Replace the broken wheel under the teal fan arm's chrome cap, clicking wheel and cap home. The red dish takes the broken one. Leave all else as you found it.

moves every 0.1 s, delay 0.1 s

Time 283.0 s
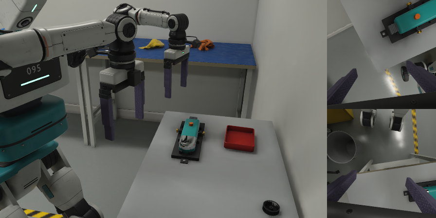C525 R474599430500600500548500588128e417537382 L512611528500600500452500412128e458545580

hold
B503500504
B510500514
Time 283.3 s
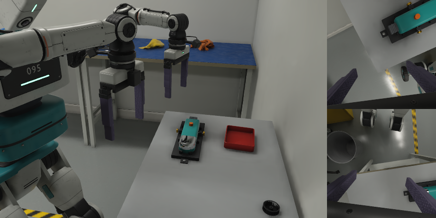C525 R474599430500600500548500588128e417537382 L512611528500600500452500412128e458545580

B519500528
L501501501 B528501541
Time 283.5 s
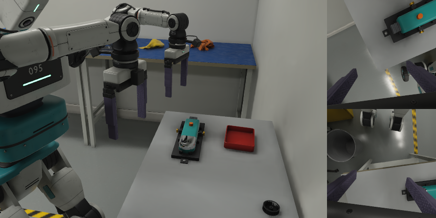C525 R477599432500600500546500589128e420537382 L513611530500600500455500411128e458545580

R501501501 B536502552
B542503561
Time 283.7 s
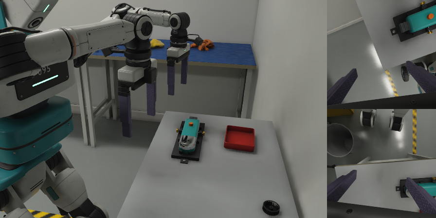C525 R486599436500600500539500592128e430537382 L515611537500600500461500408128e456545583

L500501501 B547503568
R501500501 B550503572
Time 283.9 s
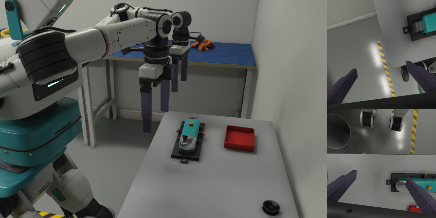C525 R498599444500600500530500595128e447537384 L517611546500600500470500405128e454546586

B550503574
B549503572
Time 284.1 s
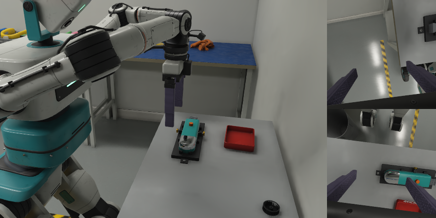C525 R511599453500600500519500598128e466537388 L518611557500600500481500402128e451546590

B546503567
B541503560
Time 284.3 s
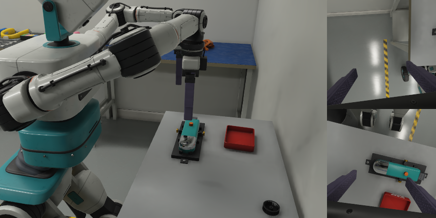C525 R522599464500600500508500600128e485537394 L517611568500600500492500400128e447546593

B534502551
B526501539
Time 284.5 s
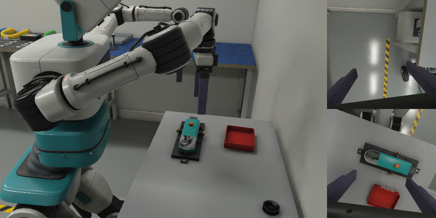C525 R531599473500600500500500600128e501537402 L517611577500600499501499400128e444546595

R499499499 L500499499 B518500526
B509500513
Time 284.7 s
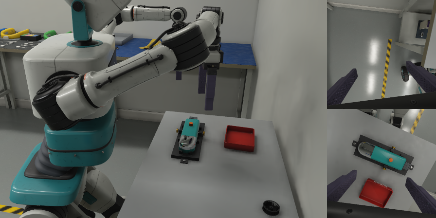C525 R535599480500600500494500600128e511537407 L515611582500600499506499400128e442546597

R500500498 L501499499
L500499499
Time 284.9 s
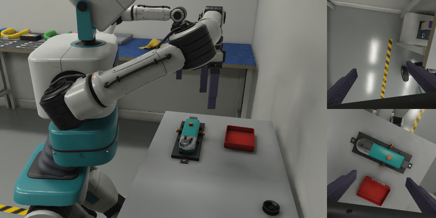C525 R536599481500600500493500600128e515537409 L515611583500600500508500400128e441546597

hold
R500500500
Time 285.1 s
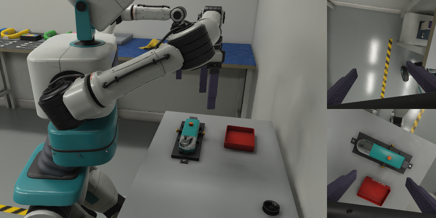C525 R536599480500600500493500600128e514537409 L515611583500600500507500400128e442545597

hold
hold
R495504494500513500460
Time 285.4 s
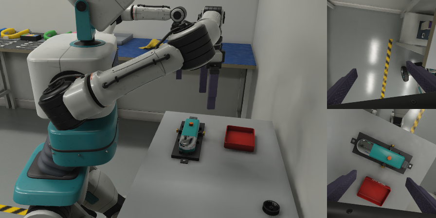C525 R536599480500600500493500600128e514537408 L515611583500600500507500400128e442545597

R491508488500526500460
R489508486500530500460
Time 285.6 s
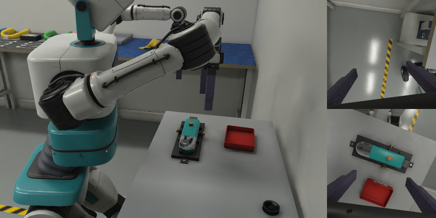C525 R534600479500600500506500600128e514537407 L515611583500600500508500400128e442545597

R488508486500530500500
R488509486500530500460
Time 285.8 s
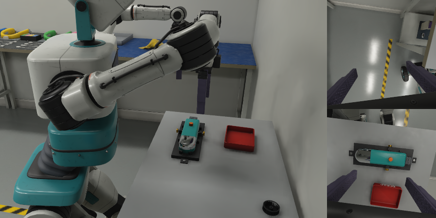C525 R532602476501600500529500596115e514536403 L515611583500600500507500400128e442545597

R489509486500530501465e495492486
R489509487500530501500
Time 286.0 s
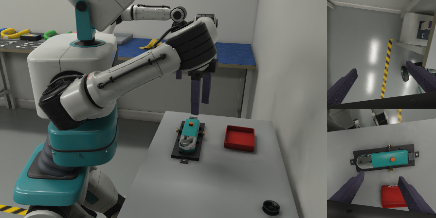C525 R529604473501600500550499587088e513535400 L515611583500600500508500400128e442545597

R489509487500530500500
R489510487500530500500
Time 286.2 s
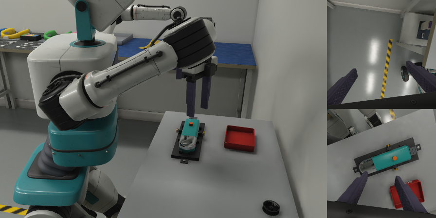C525 R527606470500600500568500573070e512533397 L515611583500600500508500400128e442545597

R489510487500530501500
R490512488500530501500
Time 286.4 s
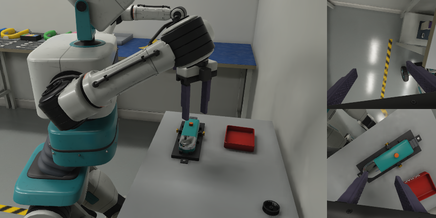C525 R525608467500600500583500556070e511531394 L515611583500600500508500400128e442545597

R491513489500530500500e494492492
R491514490500531500500e494492494
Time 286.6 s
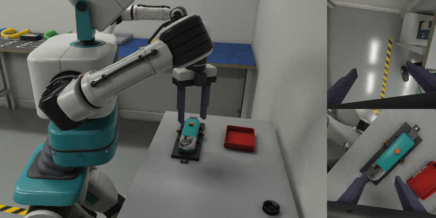C525 R523611464500600500593500536070e510531392 L515611583500600500508500400128e442545597

R492515491500531500500e495494496
R495517494500530500500e497496500
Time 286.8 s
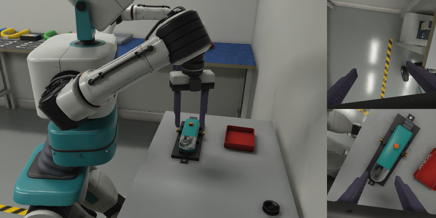C525 R521614462500600500599500513070e509529390 L515611583500600500508500400128e442545597

R498517497500528500500
R500511499500517500500
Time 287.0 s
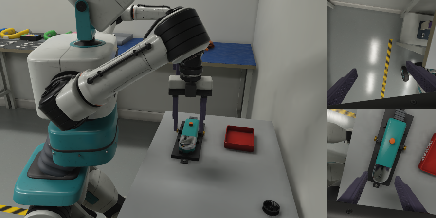C525 R520618461500600500600500490070e508528390 L515611583500600500508500400128e442545597

R500503500500506500500
R500500500
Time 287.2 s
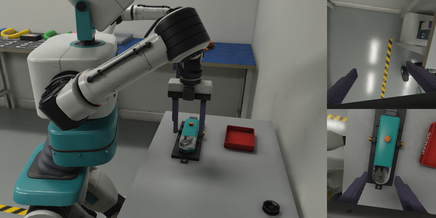C525 R520620461500600500598500480070e508527391 L515611583500600500508500400128e442545597

hold
R500501500
R500507500
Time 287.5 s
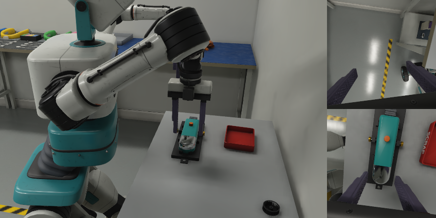C525 R520620461500600500598500480070e508527391 L515611583500600500508500400128e442545597

R500513500
R500516500
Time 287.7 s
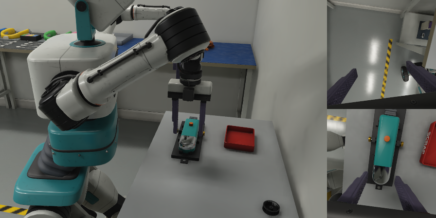C525 R520621461500600500598500480070e508528391 L515611583500600500508500400128e442545597

R499516500
R500515500
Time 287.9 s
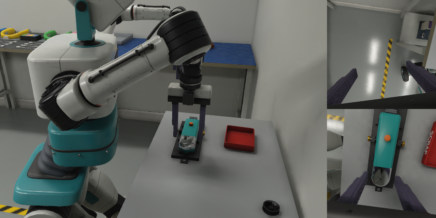C525 R520624461500600500598500480070e509529392 L515611583500600500508500400128e442545597

R500513500
R500508500
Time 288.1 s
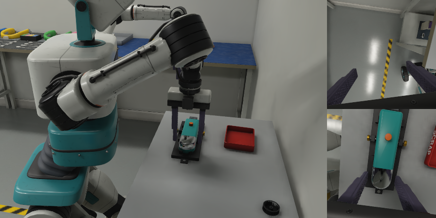C525 R520628461500600500598500480070e510531392 L515611583500600500508500400128e442545597

hold
hold
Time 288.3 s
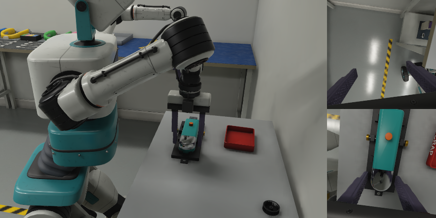C525 R520630461500600500598500480070e511532393 L515611583500600500508500400128e442545597

R500499500500500500470
hold
hold
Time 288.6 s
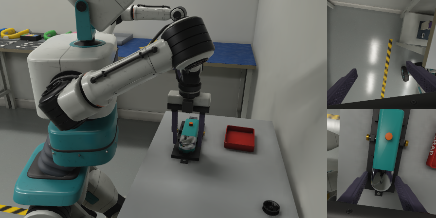C525 R520630461500600500598500480070e511532393 L515611583500600500508500400128e442545597

hold
R500499500
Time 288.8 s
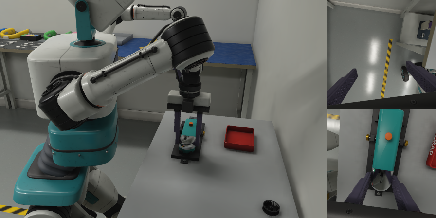C525 R520630461500600500598500480053e511532393 L515611583500600500508500400128e442545597

R500491500
R500481499
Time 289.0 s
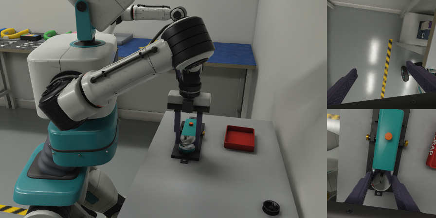C525 R520630461500600500598500480053e511532393 L515611583500600500508500400128e442545597

R498469493
R497467485e486485481
